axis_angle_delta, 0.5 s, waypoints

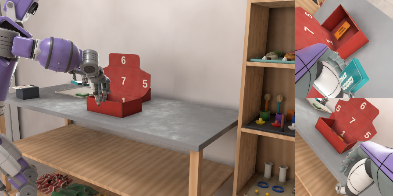R 404 -401 154, 9 14 -99, 52 84 17, 24, tips 15 27 124, 24 67 125, 6 66 125, -10 41 66. L 400 197 142, 5 26 -97, -65 74 16, 50, tips 15 -14 125, 24 -78 126, 6 -79 125, -10 -43 56. Base. Camera 167 -1618 433, 34 92 -21, 94 -34 1

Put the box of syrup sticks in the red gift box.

right position: 0.0 0.0 -0.1; rotation: 0.98 0.20 0.06 0.1; gripper: 2.3; thumb: 0.0 0.0 0.0; middle: 0.0 0.0 0.0; ring: 0.0 0.0 0.1
left position: 6.0 -12.6 -0.3; rotation: 0.03 -1.00 0.03 12.0; gripper: 3.5; thumb: 0.0 -1.5 -0.1; index: -0.1 0.8 -0.1; middle: 0.0 0.7 -0.1; ring: 0.0 0.0 0.0
base: 0.0 0.0 0.0
